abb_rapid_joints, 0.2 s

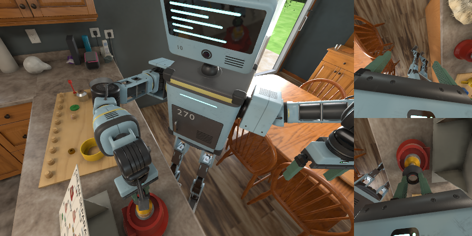R joints 110 9 -90 72 -80 96 0, 499 -15 243, 0 0 -100, 90 -44 0, 29. L joints 17 116 23 115 128 -104 63, 271 404 388, 0 0 -100, 49 -87 0, 110. Torso joints 513. Base. Camera 652 164 797, -66 -30 -69, -47 88 6
T_ROB_R: MoveAbsJ [110.4,9.1,-89.7,71.7,-79.6,95.6,-0.5], vmax, fine, tool0;
T_ROB_R: g_MoveTo 28.9;
T_ROB_L: MoveAbsJ [16.7,116.1,22.6,115.5,127.6,-103.9,62.7], vmax, fine, tool0;
T_ROB_L: g_MoveTo 110.0;
Set_torso [513.5];
Set_base [0.0,0.0,0.0];

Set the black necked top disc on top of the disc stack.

T_ROB_R: MoveAbsJ [109.6,7.6,-90.0,70.2,-80.4,94.5,-0.8], vmax, fine, tool0;
T_ROB_R: g_MoveTo 24.9;
T_ROB_L: MoveAbsJ [16.7,116.1,22.6,115.5,127.7,-103.9,62.7], vmax, fine, tool0;
